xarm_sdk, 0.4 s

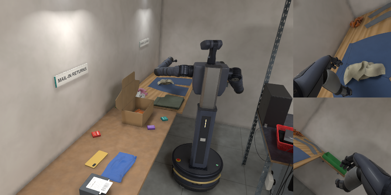R 539 -130 1085, 57 0 -82, 82 0 57, 39, tips 15 20 124, 21 74 126, 4 74 126, -13 75 122, -28 76 109. L 636 436 957, 0 0 -100, -76 -65 0, 81, tips 15 -1 125, 21 -96 126, 4 -98 125, -13 -96 122, -27 -96 106. Base. Camera -1852 285 1742, 90 13 -41, 16 -99 3
right.set_servo_cartesian([539.1, -129.9, 1085.2, 145.2, 0.0, 90.0])
right.set_gripper_position(348)
right.move_thumb(14.8, 19.8, 124.1)
right.move_index(21.3, 73.9, 125.6)
right.move_middle(3.8, 74.3, 125.6)
right.move_ring(-12.8, 74.7, 121.5)
right.move_little(-27.7, 76.4, 109.0)
left.set_servo_cartesian([636.4, 436.2, 956.7, -179.9, 0.2, -49.2])
left.set_gripper_position(716)
left.move_thumb(15.4, -0.8, 125.4)
left.move_index(20.7, -95.6, 125.9)
left.move_middle(4.0, -97.8, 125.4)
left.move_ring(-12.8, -95.7, 122.0)
left.move_little(-27.5, -96.0, 106.5)
base.move(0.0, 0.0, 0.0)

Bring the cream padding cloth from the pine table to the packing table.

right.set_servo_cartesian([539.0, -130.1, 1085.2, 145.2, 0.0, 90.0])
right.move_thumb(14.9, 19.8, 124.1)
right.move_index(21.2, 73.1, 125.5)
right.move_middle(3.9, 73.4, 125.5)
right.move_ring(-12.7, 73.9, 121.5)
right.move_little(-27.6, 76.4, 109.0)
left.set_servo_cartesian([626.6, 475.3, 910.1, -179.3, 0.2, -36.1])
left.set_gripper_position(658)
left.move_thumb(15.4, -2.9, 125.1)
left.move_index(20.7, -93.0, 125.8)
left.move_middle(4.0, -91.2, 125.4)
left.move_ring(-12.8, -90.9, 122.0)
left.move_little(-27.4, -91.4, 108.6)
base.move(0.1, 0.0, 0.0)
